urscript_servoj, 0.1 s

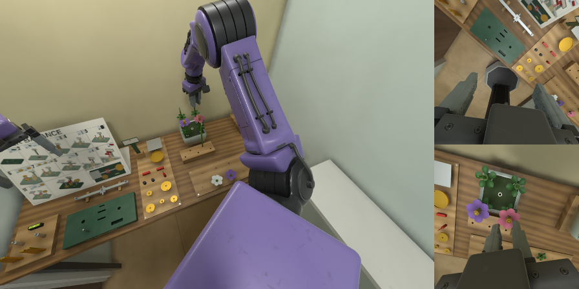R joints 140 15 -28 82 28 -60 -14, 532 -506 262, 10 -1 -100, -13 -99 0, 21. L joints 141 -7 29 62 16 -96 58, 565 37 404, 0 0 -100, 0 -100 0, 94. Torso joints 830. Base. Head -55 52. Camera 94 -62 730, 35 -50 -79, -82 -58 0
servoj([2.4361, 0.2626, -0.4871, 1.4266, 0.4957, -1.0522, -0.2376]) # right
rq_move(199) # right
servoj([2.4592, -0.1268, 0.5024, 1.0863, 0.2851, -1.6769, 1.0185]) # left
rq_move(0) # left
set_torso([0.830])
set_base([0.000, 0.000, 0.0000])
set_head([-0.9582, 0.9108])

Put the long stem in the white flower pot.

servoj([2.5624, 0.1562, -0.5138, 1.7078, 0.4950, -0.9203, -0.1977]) # right
servoj([2.4554, -0.1295, 0.5024, 1.0800, 0.2855, -1.6783, 1.0195]) # left
set_base([0.000, 0.000, 0.0002])
set_head([-0.9559, 0.9105])
